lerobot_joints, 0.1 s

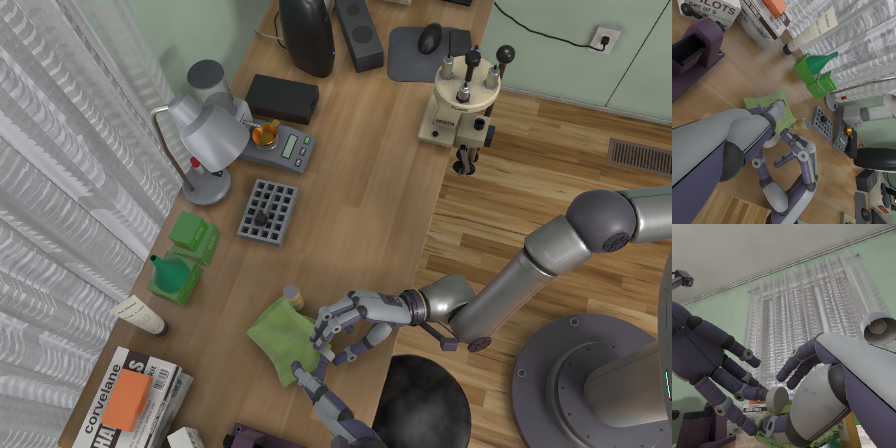R joints -24 77 74 -6 -69 19, 745 142 77, 68 70 -23, 53 -24 82, 45, tips 17 21 137, 25 83 138, 6 83 138, -11 31 88. L joints 6 57 38 39 68 36, 701 155 137, -10 -98 -14, -76 -2 65, 13, tips 61 -114 82, 33 -159 105, 5 -128 135, -22 -160 106. Camera 632 315 1025, 14 -39 -91, -98 -18 -7
{"right_j1.pos": -24.2, "right_j2.pos": 77.3, "right_j3.pos": 73.6, "right_j4.pos": -6.2, "right_j5.pos": -69.3, "right_j6.pos": 18.5, "right_grip.pos": 43, "right_thumb_x.pos": 16.8, "right_thumb_y.pos": 21.0, "right_thumb_z.pos": 137.0, "right_index_x.pos": 25.3, "right_index_y.pos": 82.7, "right_index_z.pos": 137.8, "right_middle_x.pos": 5.5, "right_middle_y.pos": 82.6, "right_middle_z.pos": 137.9, "right_ring_x.pos": -10.9, "right_ring_y.pos": 30.7, "right_ring_z.pos": 88.2, "left_j1.pos": 6.2, "left_j2.pos": 56.7, "left_j3.pos": 37.7, "left_j4.pos": 39.5, "left_j5.pos": 68.1, "left_j6.pos": 36.2, "left_grip.pos": 12, "left_thumb_x.pos": 61.0, "left_thumb_y.pos": -114.0, "left_thumb_z.pos": 81.9, "left_index_x.pos": 33.5, "left_index_y.pos": -158.9, "left_index_z.pos": 105.4, "left_middle_x.pos": 5.5, "left_middle_y.pos": -128.0, "left_middle_z.pos": 135.4, "left_ring_x.pos": -22.3, "left_ring_y.pos": -160.4, "left_ring_z.pos": 105.8}

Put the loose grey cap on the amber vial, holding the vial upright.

{"right_j1.pos": -24.2, "right_j2.pos": 77.5, "right_j3.pos": 73.1, "right_j4.pos": -6.2, "right_j5.pos": -69.0, "right_j6.pos": 18.5, "right_grip.pos": 43, "right_thumb_x.pos": 16.9, "right_thumb_y.pos": 20.6, "right_thumb_z.pos": 137.1, "right_index_x.pos": 25.3, "right_index_y.pos": 83.0, "right_index_z.pos": 137.9, "right_middle_x.pos": 5.5, "right_middle_y.pos": 82.4, "right_middle_z.pos": 138.2, "right_ring_x.pos": -10.9, "right_ring_y.pos": 30.4, "right_ring_z.pos": 88.7, "left_j1.pos": 6.2, "left_j2.pos": 56.7, "left_j3.pos": 37.7, "left_j4.pos": 39.5, "left_j5.pos": 68.1, "left_j6.pos": 36.2, "left_grip.pos": 12, "left_thumb_x.pos": 60.9, "left_thumb_y.pos": -114.1, "left_thumb_z.pos": 81.8, "left_index_x.pos": 33.8, "left_index_y.pos": -158.4, "left_index_z.pos": 105.9, "left_middle_x.pos": 5.5, "left_middle_y.pos": -128.3, "left_middle_z.pos": 135.6, "left_ring_x.pos": -22.5, "left_ring_y.pos": -161.2, "left_ring_z.pos": 104.9}
